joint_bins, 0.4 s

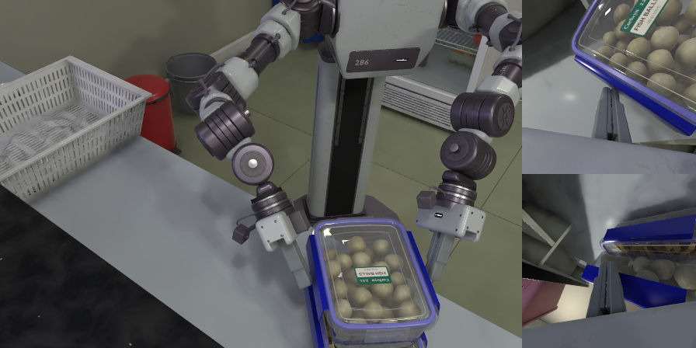R joints 72 42 -42 63 -67 -16 16, 756 -311 153, 66 33 -67, -75 35 -56, 0. L joints 102 -1 -114 57 -35 -2 -103, 767 -105 151, 62 -39 -69, -79 -30 -54, 0. Torso joints 619. Camera 1286 -456 863, -76 9 -64, 12 99 0

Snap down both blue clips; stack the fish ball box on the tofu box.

122 128 128 127 134 131 122 0 123 128 126 129 132 124 127 0 128
